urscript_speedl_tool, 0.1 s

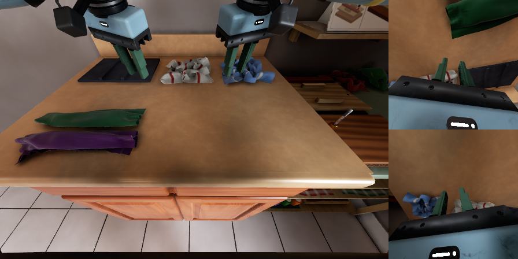R 101 144 332, -1 97 22, -92 7 -38, 28. L -143 146 327, 1 98 22, -90 -8 43, 28. Base. Head 0 49. Camera 1157, 0 75 66, 100 0 0

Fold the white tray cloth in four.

speedl(in_tool([-0.050, -0.004, 0.019, 0.04, -0.02, 0.58]), a=5) # right
rq_move(189) # right
speedl(in_tool([-0.049, 0.009, 0.021, 0.01, -0.05, -0.60]), a=5) # left
rq_move(190) # left
set_base([0.000, 0.000, 0.00])
set_head([0.00, 0.00])
